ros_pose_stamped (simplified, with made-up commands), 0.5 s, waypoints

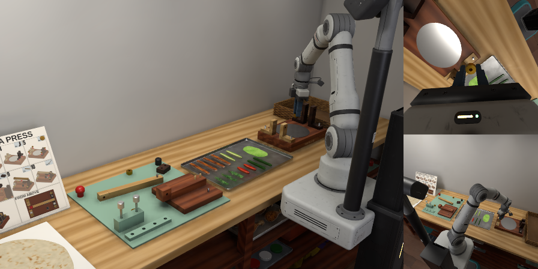R 460 -299 185, 0 1 -100, -80 60 0, 24. Base. Camera -616 1355 890, 66 -64 -40, -69 -73 4
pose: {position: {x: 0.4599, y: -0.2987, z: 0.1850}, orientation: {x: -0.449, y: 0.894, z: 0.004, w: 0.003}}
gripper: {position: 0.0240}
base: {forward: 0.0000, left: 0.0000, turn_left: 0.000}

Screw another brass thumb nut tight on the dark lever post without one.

pose: {position: {x: 0.4671, y: -0.4734, z: 0.1671}, orientation: {x: -0.669, y: 0.743, z: 0.000, w: 0.001}}
gripper: {position: 0.0001}
base: {forward: 0.0001, left: 0.0000, turn_left: 0.000}
